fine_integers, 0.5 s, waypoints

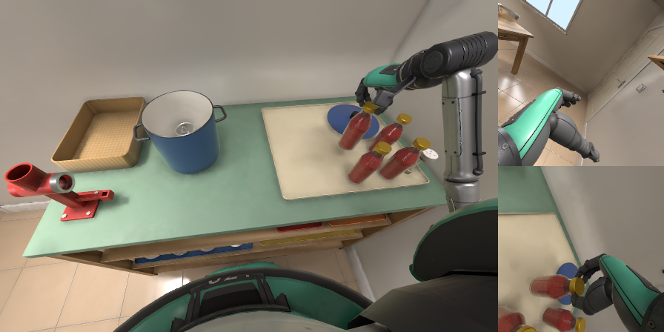R 460 -421 225, 10 -40 -91, 97 25 0, 29, tips 15 24 124, 24 69 125, 6 66 125, -10 41 57, -22 41 52. L 276 612 256, 83 46 -32, 48 -87 -1, 96, tips 15 12 123, 21 -106 124, 4 -106 125, -13 -107 122, -28 -104 102. Base. Camera 105 -14 542, 56 -11 -82, -18 -98 1
46046,-42127,22485,17026,21968,-3718,2887,1499,2360,12407,2411,6867,12544,584,6626,12530,-961,4138,5696,-2169,4113,5157,27645,61239,25618,-22665,-5762,-16136,9600,1505,1198,12309,2111,-10567,12423,397,-10620,12530,-1256,-10690,12154,-2814,-10440,10220,0,0,0

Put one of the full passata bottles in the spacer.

48979,-31478,29485,17019,21975,-3703,1452,1639,4943,11608,2222,5512,12165,548,5372,12045,-1061,4238,5596,-2136,4094,5151,27669,61261,25577,-22722,-5684,-16179,9600,1503,1195,12310,2112,-10562,12425,397,-10616,12531,-1257,-10692,12153,-2814,-10438,10222,15,58,-4
